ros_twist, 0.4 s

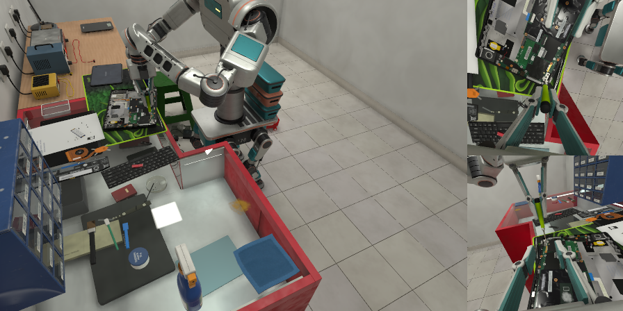R 521 111 898, 10 95 -30, 99 -10 3, 42. L 532 250 927, 0 0 -100, -100 2 0, 13. Camera 671 1339 1595, -33 -65 -68, -90 43 3

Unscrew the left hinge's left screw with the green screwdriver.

right_twist: {linear: {x: 0.000, y: 0.000, z: 0.000}, angular: {x: 0.00, y: 0.00, z: 0.00}}
right_gripper: {position: 0.042}
left_twist: {linear: {x: -0.001, y: 0.000, z: -0.007}, angular: {x: 0.00, y: 0.00, z: 0.00}}
left_gripper: {position: 0.000}
